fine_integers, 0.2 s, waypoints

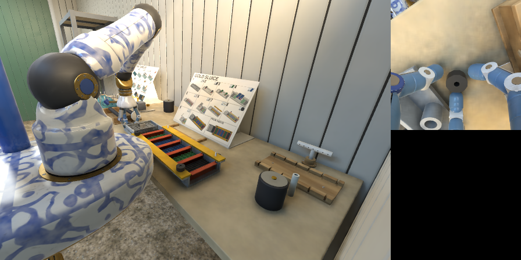R 316 446 17, 0 1 -100, 85 52 1, 35, tips 0 -25 146, 22 12 147, -22 13 147. Base. Camera 28 -426 348, 60 71 -38, 77 -63 4
31590,44610,1705,15389,27371,110,3460,0,-2521,14626,2217,1230,14662,-2167,1313,14668,0,0,0

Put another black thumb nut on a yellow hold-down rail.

31568,44572,1672,15393,27370,114,3213,0,-2274,14626,1970,1134,14660,-1922,1163,14665,4,-8,0
